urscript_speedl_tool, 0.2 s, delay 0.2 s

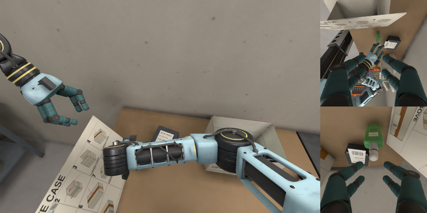R -86 555 268, 12 82 56, -98 0 21, 43, tips 19 -30 131, 19 30 131, -19 30 131, -19 -29 131. L -251 339 264, 48 87 -13, 26 0 97, 38, tips 19 27 131, 19 -27 132, -19 -27 131, -19 27 131. Base. Head 0 49. Camera 756, 0 75 66, 100 0 0

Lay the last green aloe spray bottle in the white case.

speedl(in_tool([0.080, 0.001, 0.150, 0.03, 0.01, 0.03]), a=5) # right
rq_move(155) # right
set_thumb([0.000, 0.000, 0.000]) # right
set_index([0.000, 0.000, 0.000]) # right
set_middle([0.000, 0.000, 0.000]) # right
set_ring([0.000, 0.000, 0.000]) # right
speedl(in_tool([0.000, 0.000, 0.000, 0.00, 0.00, 0.00]), a=5) # left
rq_move(168) # left
set_thumb([0.000, 0.000, 0.000]) # left
set_index([0.000, 0.000, 0.000]) # left
set_middle([0.000, 0.000, 0.000]) # left
set_ring([0.000, 0.000, 0.000]) # left
set_base([0.000, 0.000, 0.00])
set_head([0.00, 0.00])
